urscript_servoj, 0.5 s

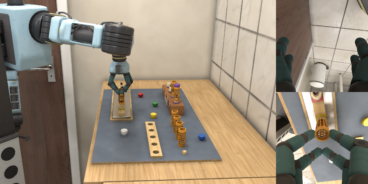R joints 75 87 -88 137 79 -82 106, 326 -295 1035, 1 -1 -100, 58 -82 1, 20, tips 19 -18 130, 19 19 130, -19 8 127, -19 -7 127. L joints 23 31 -128 63 -156 38 -31, 73 337 585, -11 29 -95, -68 -72 -14, 112, tips 19 66 131, 19 -66 131, -19 -66 131, -19 66 131. Torso joints 828. Base. Camera -516 -1171 1463, 69 64 -34, 68 -74 0
servoj([1.3052, 1.5166, -1.5390, 2.3925, 1.3795, -1.4237, 1.8454]) # right
rq_move(209) # right
set_thumb([0.019, -0.018, 0.130]) # right
set_index([0.019, 0.019, 0.130]) # right
set_middle([-0.019, 0.008, 0.127]) # right
set_ring([-0.019, -0.007, 0.127]) # right
servoj([0.3956, 0.5476, -2.2366, 1.0916, -2.7167, 0.6687, -0.5458]) # left
rq_move(0) # left
set_thumb([0.019, 0.066, 0.131]) # left
set_index([0.019, -0.066, 0.131]) # left
set_middle([-0.019, -0.066, 0.131]) # left
set_ring([-0.019, 0.066, 0.131]) # left
set_torso([0.828])
set_base([0.000, 0.000, 0.0000])

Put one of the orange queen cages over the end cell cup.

servoj([1.2708, 1.5056, -1.5627, 2.3778, 1.3342, -1.3839, 1.8504]) # right
rq_move(243) # right
set_thumb([0.019, -0.010, 0.128]) # right
set_index([0.019, 0.006, 0.125]) # right
set_middle([-0.019, 0.007, 0.126]) # right
set_ring([-0.019, -0.006, 0.126]) # right
set_base([0.000, 0.000, -0.0001])
